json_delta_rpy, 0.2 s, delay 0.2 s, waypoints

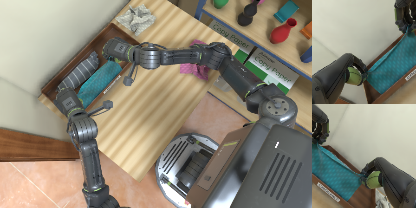R 628 -103 168, 39 6 -92, 91 14 39, 0, tips 16 42 123, 21 55 125, 4 51 125, -12 48 121, -27 50 110. L 639 101 154, 38 -9 -92, -89 24 -39, 0, tips 16 -43 122, 21 -57 125, 4 -57 124, -13 -54 122, -28 -55 109. Base. Camera 259 101 933, 14 -21 -97, -80 -60 1

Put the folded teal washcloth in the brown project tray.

{"right": {"position": {"x": 15.6, "y": -0.1, "z": -12.7}, "rotation": {"roll": -0.2, "pitch": -1.6, "yaw": -0.1}, "thumb": {"thumb_x": 0.8, "thumb_y": 10.2, "thumb_z": -4.1}, "index": {"index_x": -0.6, "index_y": -5.3, "index_z": -1.9}, "middle": {"middle_x": -0.6, "middle_y": -3.7, "middle_z": -2.1}, "ring": {"ring_x": 0.0, "ring_y": -0.1, "ring_z": 0.0}, "little": {"little_x": 0.0, "little_y": -0.1, "little_z": 0.0}}, "left": {"position": {"x": 15.8, "y": 0.1, "z": -12.7}, "rotation": {"roll": -0.3, "pitch": -0.6, "yaw": 0.0}, "thumb": {"thumb_x": 0.7, "thumb_y": -7.6, "thumb_z": -2.9}, "index": {"index_x": -0.5, "index_y": 5.7, "index_z": -2.0}, "middle": {"middle_x": -0.1, "middle_y": 1.6, "middle_z": -0.5}, "ring": {"ring_x": 0.0, "ring_y": -0.6, "ring_z": 0.0}, "little": {"little_x": 0.1, "little_y": -0.4, "little_z": 0.0}}, "base": {"forward": 0.4, "left": 0.0, "turn_left": 0.0}}
